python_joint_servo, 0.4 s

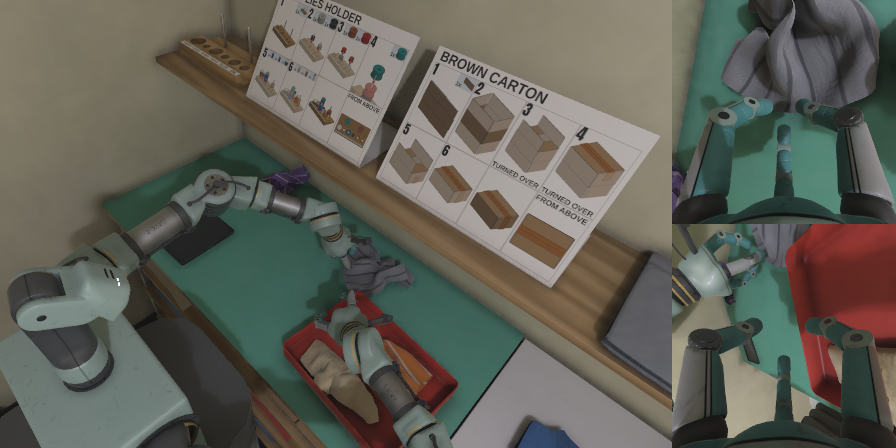R joints 83 49 -95 121 -131 40 43, 516 -61 123, 42 67 -61, -66 -24 -71, 56, tips 0 -36 146, 31 18 147, -31 18 147. L joints 97 11 -122 61 -100 57 -82, 706 85 50, 38 -7 -92, -46 -88 -13, 31, tips 0 24 147, 20 -11 146, -20 -11 146. Torso joints 295. Base. Camera 47 -437 1043, 53 46 -71, 70 -71 6
right.servo_j([1.455, 0.852, -1.661, 2.111, -2.291, 0.697, 0.743])
right.gripper.move(0.056)
right.move_thumb(0.000, -0.036, 0.146)
right.move_index(0.031, 0.018, 0.147)
right.move_middle(-0.031, 0.018, 0.147)
left.servo_j([1.691, 0.194, -2.125, 1.064, -1.741, 1.001, -1.432])
left.gripper.move(0.031)
left.move_thumb(0.000, 0.024, 0.147)
left.move_index(0.020, -0.011, 0.146)
left.move_middle(-0.020, -0.011, 0.146)
torso.move(0.295)
base.move(0.000, 0.000, 0.000)

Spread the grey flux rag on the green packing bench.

right.servo_j([1.393, 0.920, -1.646, 2.128, -2.119, 0.537, 0.688])
right.gripper.move(0.059)
right.move_thumb(0.000, -0.038, 0.146)
right.move_index(0.032, 0.019, 0.147)
right.move_middle(-0.032, 0.018, 0.147)
left.servo_j([1.663, 0.177, -2.123, 1.029, -1.742, 0.987, -1.439])
left.move_index(0.021, -0.012, 0.147)
left.move_middle(-0.020, -0.012, 0.146)
